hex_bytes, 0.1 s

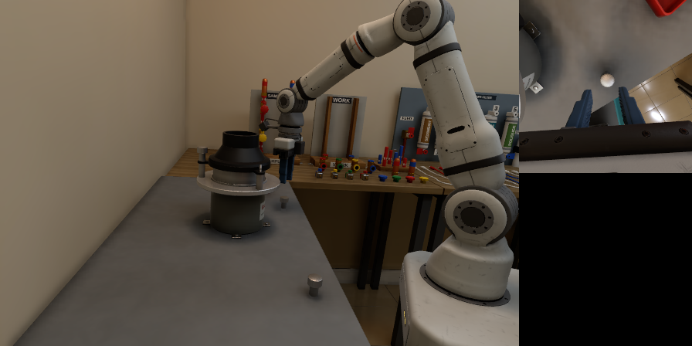R 95 258 969, 0 100 0, 46 0 89, 36. Camera 1175, 2 25 97, 100 -6 0

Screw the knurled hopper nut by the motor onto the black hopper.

80780688D800800800ACE
